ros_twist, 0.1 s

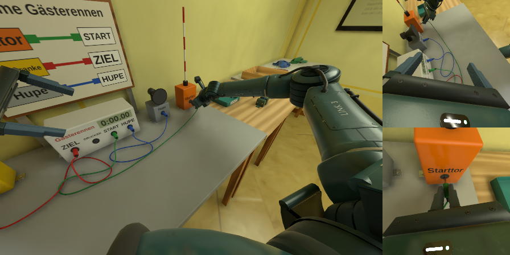R 708 -297 53, 77 7 -63, 34 -88 32, 13. L 456 145 245, 18 -78 -61, -92 9 -38, 110. Base. Camera 109 -32 396, 72 -29 -62, -38 -93 0

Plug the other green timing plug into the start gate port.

right_twist: {linear: {x: 0.055, y: 0.022, z: 0.000}, angular: {x: 0.00, y: 0.00, z: 0.00}}
right_gripper: {position: 0.000}
left_twist: {linear: {x: 0.000, y: 0.000, z: 0.000}, angular: {x: 0.00, y: 0.00, z: 0.00}}
left_gripper: {position: 0.110}
cmd_vel: {linear: {x: 0.000, y: 0.000}, angular: {z: 0.00}}
